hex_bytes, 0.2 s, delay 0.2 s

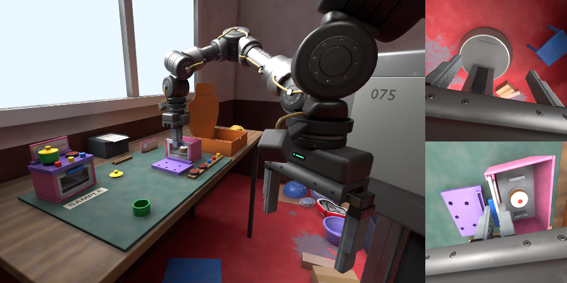R -129 240 784, 0 100 0, 45 0 89, 12. L 123 191 247, 0 100 0, -46 0 89, 110. Camera 1122, 0 28 96, 100 -2 0

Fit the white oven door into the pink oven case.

800800800800800800CDA800800800800800800000
